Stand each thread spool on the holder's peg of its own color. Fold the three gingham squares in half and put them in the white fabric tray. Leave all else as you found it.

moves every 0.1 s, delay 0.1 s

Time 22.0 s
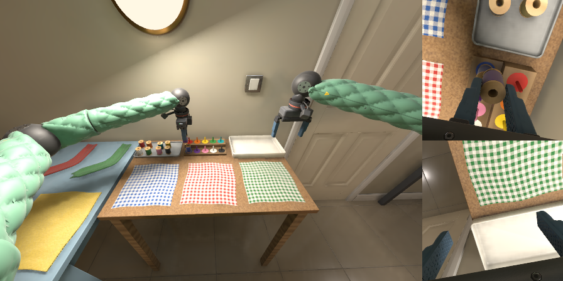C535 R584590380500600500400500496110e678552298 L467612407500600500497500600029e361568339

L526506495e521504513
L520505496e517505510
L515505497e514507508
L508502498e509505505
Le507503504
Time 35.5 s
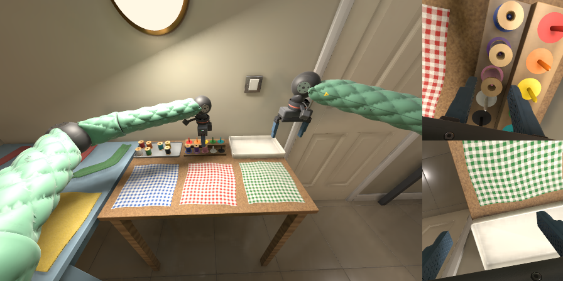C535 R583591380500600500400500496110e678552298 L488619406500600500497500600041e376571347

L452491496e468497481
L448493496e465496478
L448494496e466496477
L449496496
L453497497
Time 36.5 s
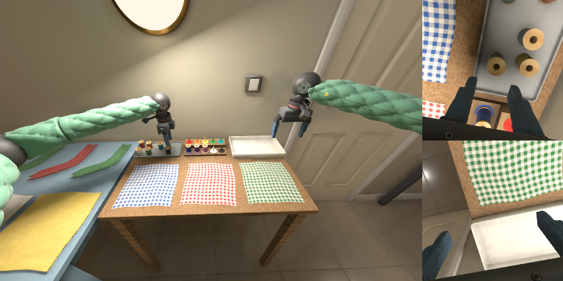C535 R584590380500600500400500496110e678552298 L438615403500600500497500600041e340568320

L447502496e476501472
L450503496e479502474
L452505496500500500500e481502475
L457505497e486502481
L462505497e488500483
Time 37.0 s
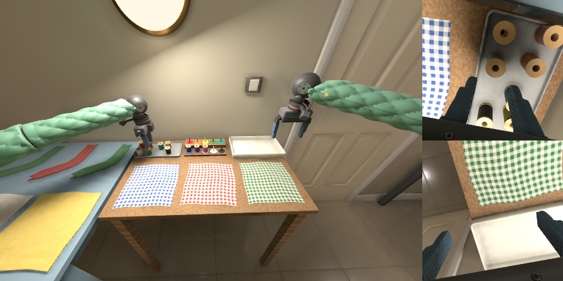C535 R584591380500600500400500496110e679552298 L412618402500600500497500600041e328568305

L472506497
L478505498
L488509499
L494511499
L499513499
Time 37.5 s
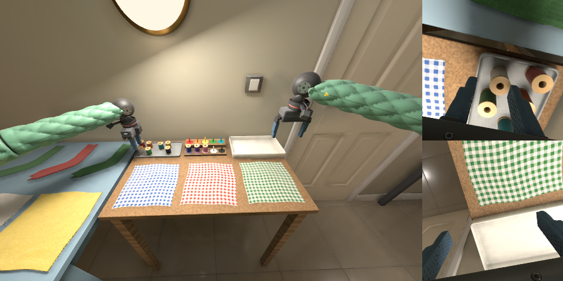C535 R584590380500600500400500496110e679552298 L401622401500600500497500600041e325569300

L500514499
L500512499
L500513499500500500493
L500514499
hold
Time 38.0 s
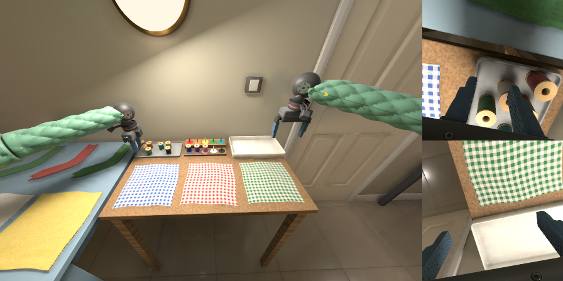C535 R584590381500600500400500496110e678552299 L400625402500600502497498600041e324570300

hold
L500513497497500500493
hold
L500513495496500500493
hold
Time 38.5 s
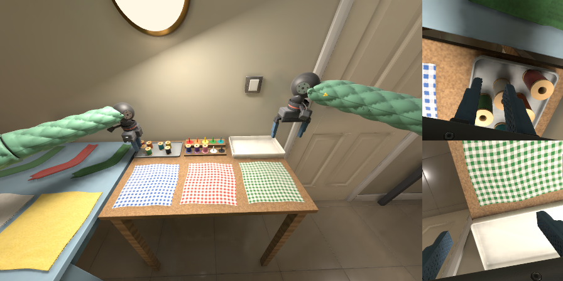C535 R584591381500600500400500496110e678552299 L400625403501600503497497600028e324570300

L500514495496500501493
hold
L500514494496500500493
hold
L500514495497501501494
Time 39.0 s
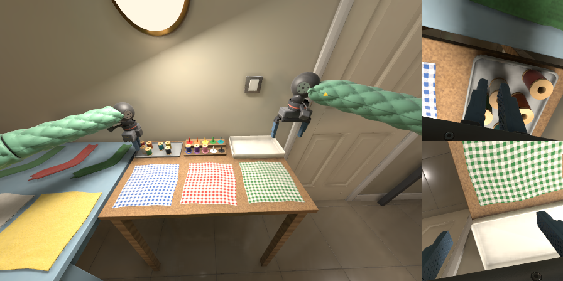C535 R584591381500600500400500496110e678552299 L400625403501600503496497600015e324570300

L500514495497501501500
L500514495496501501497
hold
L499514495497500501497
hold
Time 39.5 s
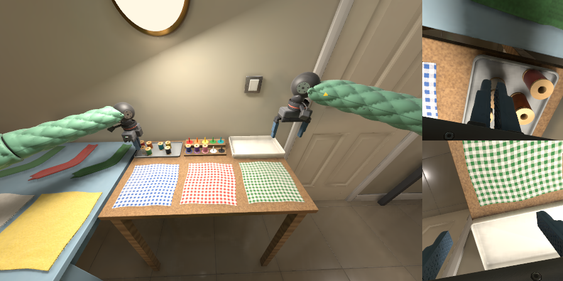C535 R584591381500600500400500496110e678552299 L400625403501600503497498600007e324570300

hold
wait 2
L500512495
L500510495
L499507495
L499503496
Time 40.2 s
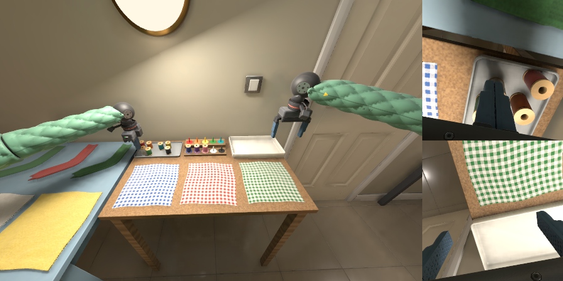C535 R584591381500600500400500496110e678552299 L400625402500600502496498600000e324570300

L500499496
L500495497498501500509
L500492497
L500489498499500500531
L500489498
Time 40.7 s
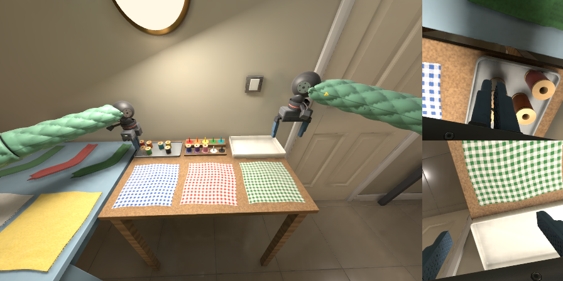C535 R584590380500600500400500496110e679552298 L400623401501600500497500600008e324570299

L500491499500500500515
L500494499
L500496499
L500497499
hold
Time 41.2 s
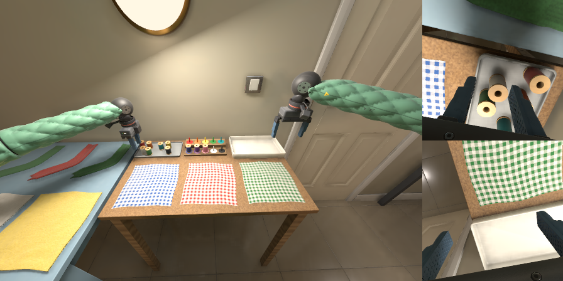C535 R584590380500600500400500496110e679552298 L400620401500600500497500600044e324569299

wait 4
L501499499
hold
hold
hold
L501499500500498500500
L503499501500496500497
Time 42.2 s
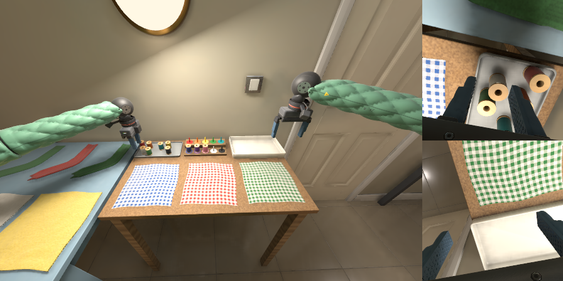C535 R584590380500600500400500496110e679552298 L401619401500600500497500600044e324569299

L505499502500495500500
L506500503501494500500e508499512
L506500503501493500500
L505500503500494500500
L505501503500495500500
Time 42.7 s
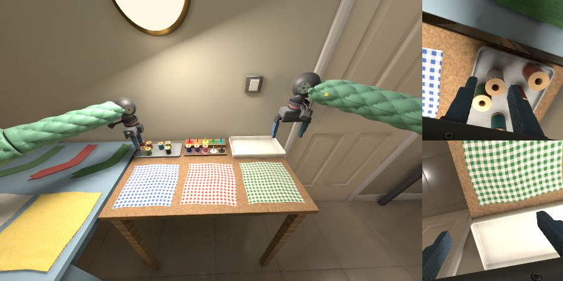C535 R584591380500600500400500496110e679552298 L403620402500600500488500599041e326568302

L505501502500495500500
L504501501500496500497
L502502501
L501503500500499500500
L500504499
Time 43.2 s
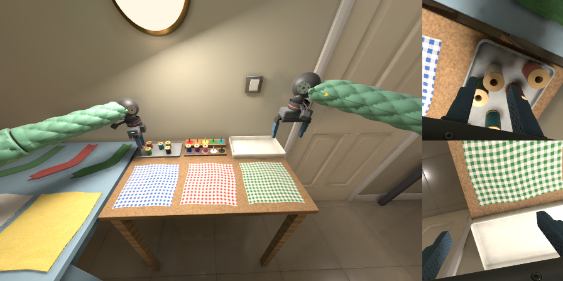C535 R584591380500600500400500496110e679552298 L405622404500600500480500598038e327569304

L500507499
L500509499
L500510499
L499510499
L499508499
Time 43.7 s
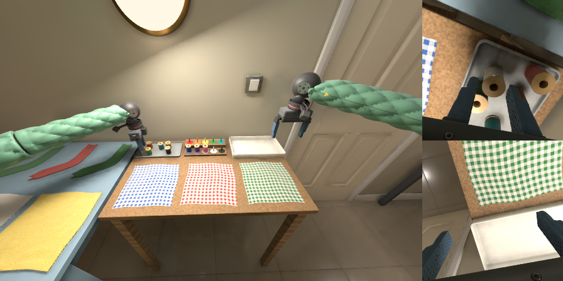C535 R584591380500600500400500496110e679552298 L405626404500600500480500598038e327571304

L500505499
hold
L500500499
L499499499501500500493
hold
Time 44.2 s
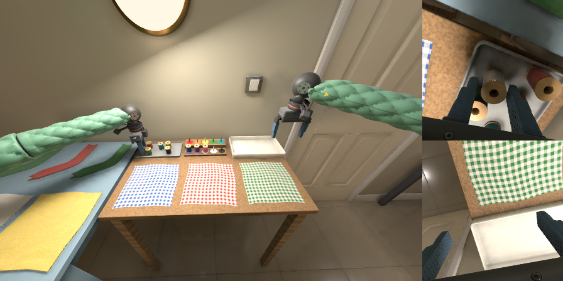C535 R584591380500600500400500496110e679552298 L405629404500600500480500598038e327572304

hold
L500498499500500500493
L501499499500500500493
hold
L500499499
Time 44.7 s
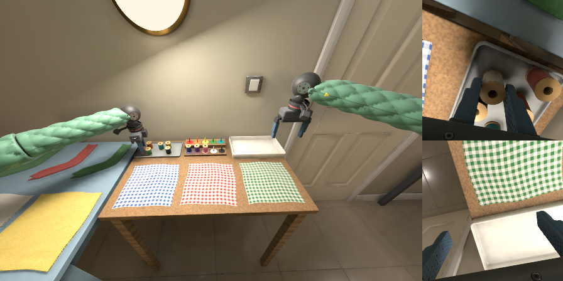C535 R584591380500600500400500496110e679552298 L405629404500600500480500598029e327572303

L499499499500500500493
L499499499500500500504
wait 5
L500492499
L500485499
L500476499
L501472499
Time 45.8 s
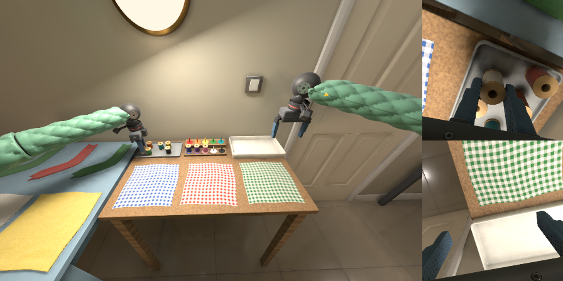C535 R584591380500600500400500496110e679552298 L405626404500600500480500598029e327571303

L505471499e505489509
L510473500
L520478500500501501500
L529484500500502500500
L534492500500503500500
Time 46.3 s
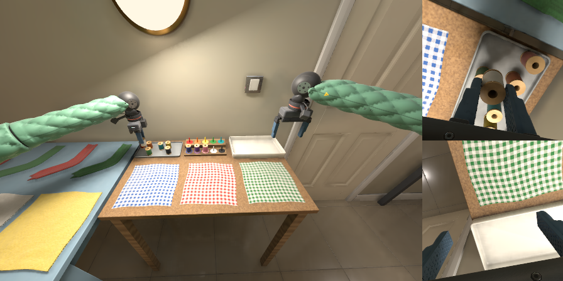C535 R584590380500600500400500496110e679552298 L409613404500600500480500598029e329566307

L535495500
L537497500500502500500
L540497500500502500500e523501527
L543498500500502500500e525501528
L544497500500502500500e526500528
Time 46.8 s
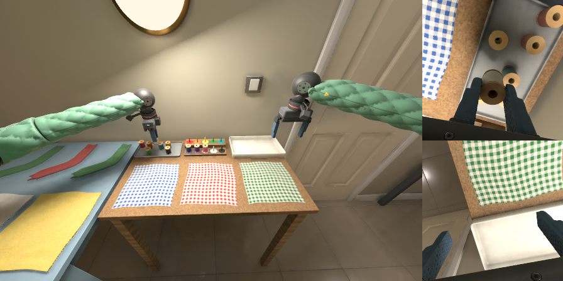C535 R584590380500600500400500496110e679552298 L428611405499600500484500599029e337567317

L545499500500502499500
L545498501500502499500
L545498500500502500500
L545498500500502500500
L546499500500503500500e534503527
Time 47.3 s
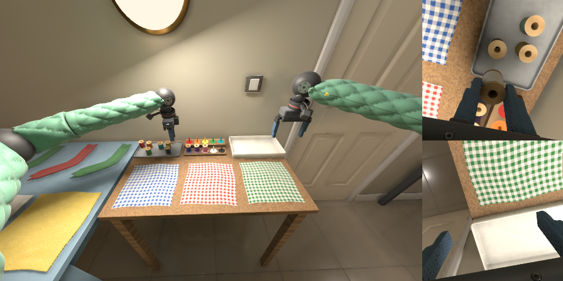C535 R584590380500600500400500496110e678552298 L451610405500600500488500599029e350567330

L545499500e533501525
L544498500501502500500
L541498500501502499500
L540498500500502499500
L538499500500502500500
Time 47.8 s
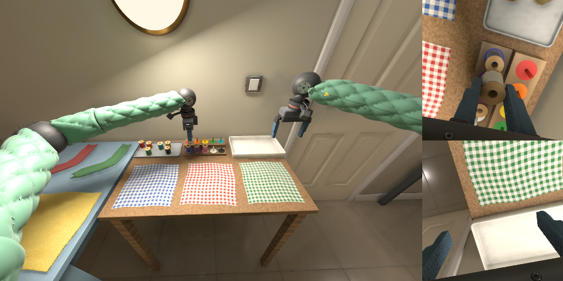C535 R584590380500600500400500496110e678552298 L474611406499600500492500600029e365567342

L535499500500502500500
L532499500500502500500e530499516
L530500499500502499500
L528501499501502499500
L525503500
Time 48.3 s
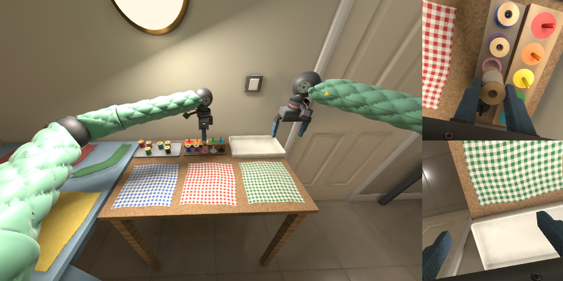C535 R583590380500600500400500496110e678552298 L492611406500600500495500600029e379566350

L521505500500501500500
L515506499500501500500
L511507499
L506506499
L503505499
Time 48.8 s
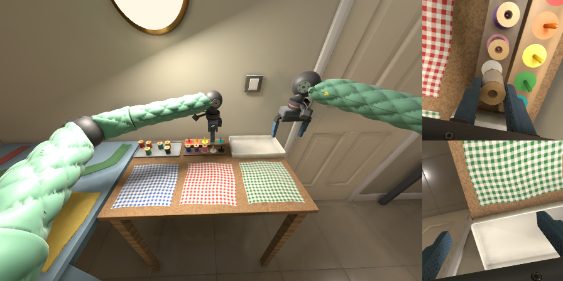C535 R583590380500600500400500496110e678552298 L502614406500600500497500600029e388568353

hold
hold
hold
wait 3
L498498499
hold
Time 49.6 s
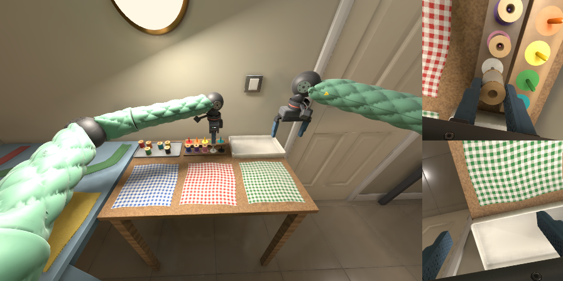C535 R583590380500600500400500496110e678552298 L503615406500600500497500600029e388569353

L499498499
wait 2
L499500499
L499502498
L499504498
L499504499
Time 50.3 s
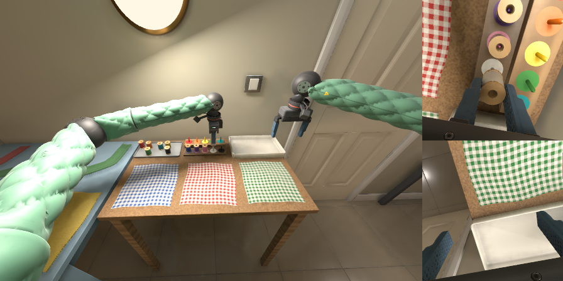C535 R583590380500600500400500496110e678552298 L503616406500600500497500600029e388570353

L499504499
L500504499
L500504498
L499504499
L499505499
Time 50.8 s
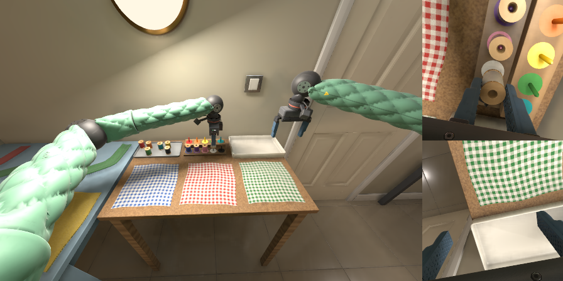C535 R583590380500600500400500496110e678552298 L503619406500600500497500600029e388571353

L499505499
L499504499
L499504499
L499505499
L499505499
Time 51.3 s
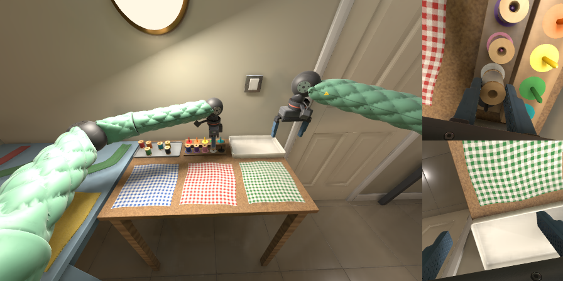C535 R583590380500600500400500496110e678552298 L503622406500600500497500600029e388573353

L499504499
L500504499
L500504499e506502502
L499504499
L499503499
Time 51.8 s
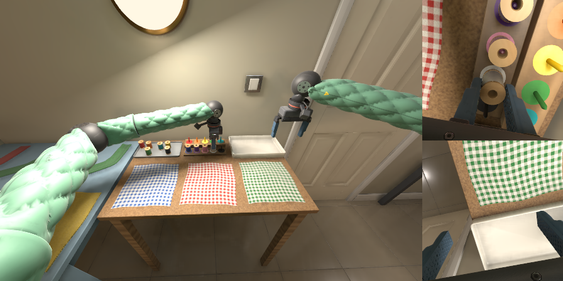C535 R583590380500600500400500496110e678552298 L503625406500600500497500600029e388574353

hold
L499499499
hold
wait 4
L499499499500500500512
hold
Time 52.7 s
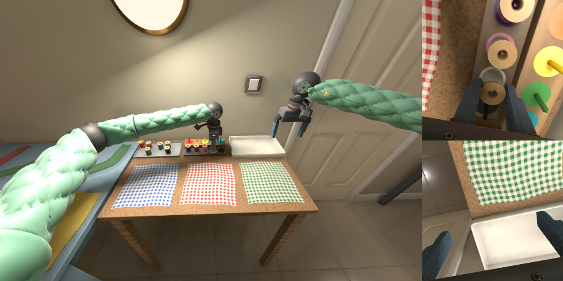C535 R583590380500600500400500496110e678552298 L503626406500600500497500600029e388575353

hold
hold
L500498498
hold
hold
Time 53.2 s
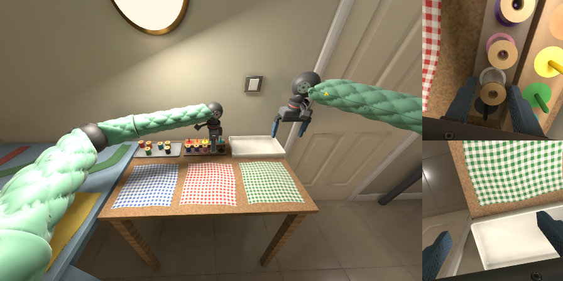C535 R583590380500600500400500496110e678552298 L503627406500600500497500600041e388575353

hold
L499493500
L499488499
L498482499
L496479499
L488477499500502500500
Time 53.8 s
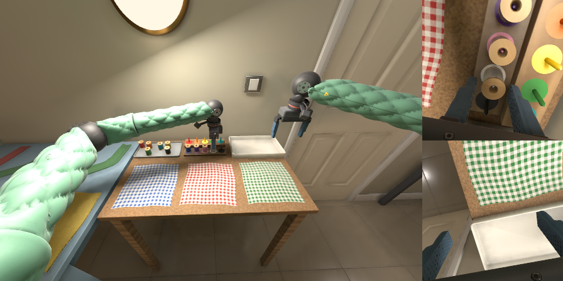C535 R583590380500600500400500496110e678552298 L503623406500600500497500600041e388573353

L478479498500505500500
L470485498500507500500
L467492498500508500500
L465497498500510500500e477497489
L462498498500513500500
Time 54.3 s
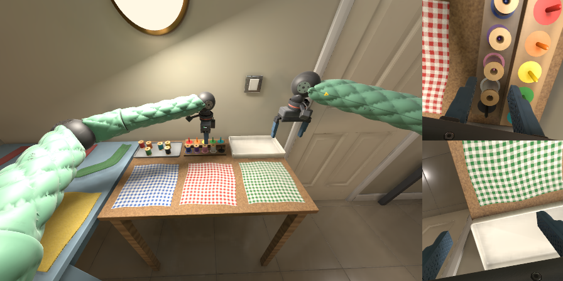C535 R583590380500600500400500496110e678552298 L492615406500600500506500600041e379569349

L459498497500514500500
L457499497500515500500
L456499497500516500500
L457499497500516500500
L459499497500515500500
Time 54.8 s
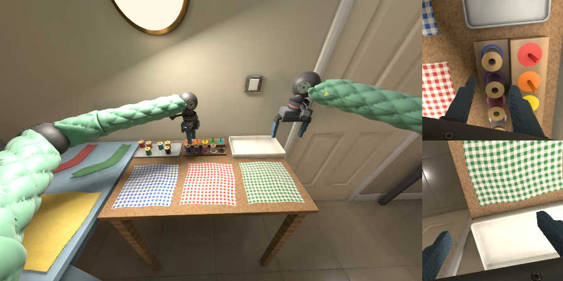C535 R583590380500600500400500496110e678552298 L472615405500600500531500595041e363568340

L461499497500514500500e479499484
L464498498500512500500e481498485
L468498498500510500500e484498487
L471502498500508500500
L473503498500507500500
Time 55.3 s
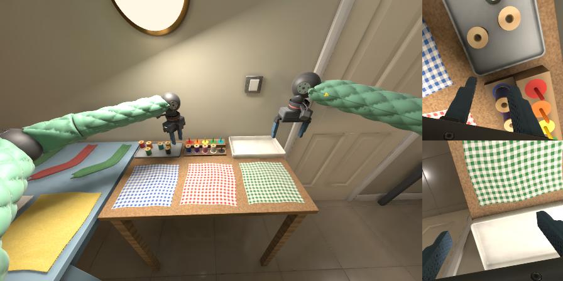C535 R584591380500600500400500496110e678552298 L453615404500600500552500585041e350567330

L475505498500505500500
L479506498500503500500
L484507498500502500500
L488506498
L491506499
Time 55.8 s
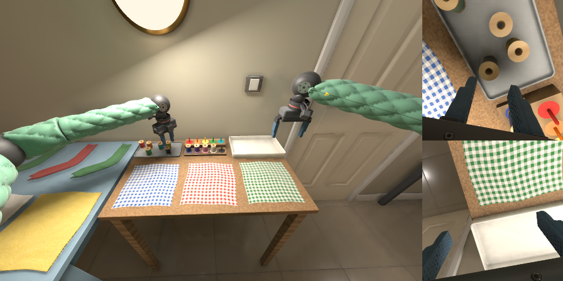C535 R584590380500600500400500496110e679552298 L442618404500600500559500581041e344569324

L494504499
L497502499
hold
hold
hold
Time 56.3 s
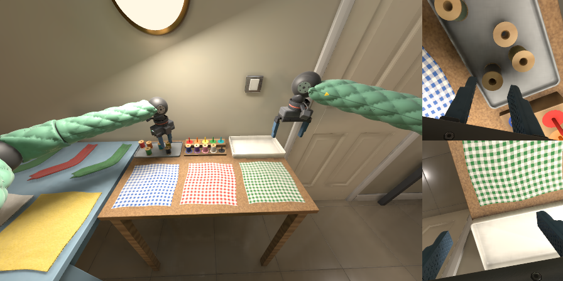C535 R584590380500600500400500496110e678552298 L439620404500600500559500581041e342569322

L500501499
L500503498
L500505498
L499506498
L499507499
L499507499
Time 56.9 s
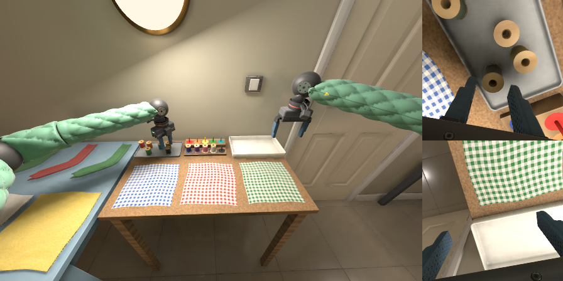C535 R584590380500600500400500496110e678552298 L440622403500600500559500581041e342571322

L500507499
L500507499
L499506499
L499506499
L499504499
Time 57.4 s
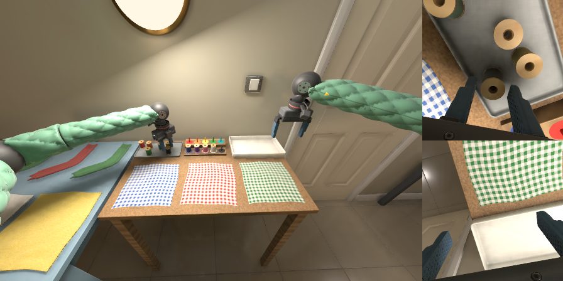C535 R584590380500600500400500496110e678552298 L440627403500600500559500581041e342573322

L499503499
hold
hold
L500498499500500500493
hold
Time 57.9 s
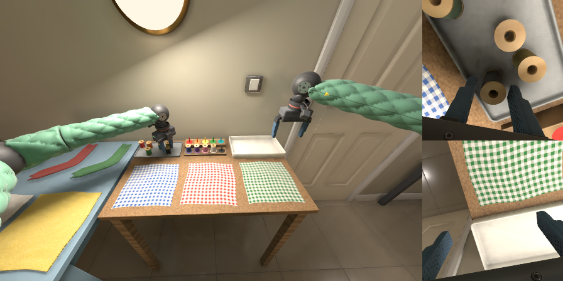C535 R584590380500600500400500496110e678552298 L440628403500600500559500581041e342573322

hold
L499499499500500500493
hold
L499499499500500500493
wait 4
L499493499
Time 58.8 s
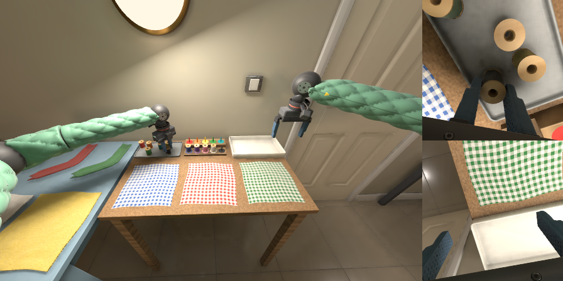C535 R584590380500600500400500496110e678552298 L440628404500600500559500581029e342573322

L499485499e503493504
L499477499
L500473499
L502473499
L506475499500498500500
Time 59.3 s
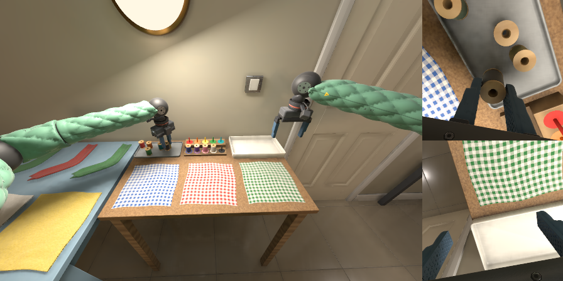C535 R584590380500600500400500496110e679552298 L440619404500600500559500581029e342570322

L516479500500496500500
L526483500500493500500
L532489500500492500500e522497521
L533494500500491500500
L535497501500490500500
